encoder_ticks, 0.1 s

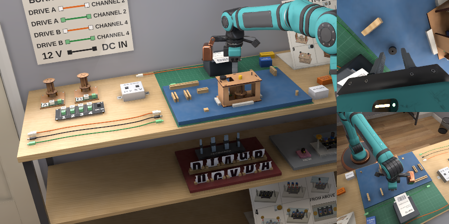R joints -34 15 90 0 74 -56, 676 417 55, 0 0 -100, -100 0 0, 44. Camera -995 382 808, 86 17 -48, 15 -99 -8
1659,2219,3074,2047,2893,1414,44

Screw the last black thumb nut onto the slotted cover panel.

1659,2224,3087,2047,2875,1414,44
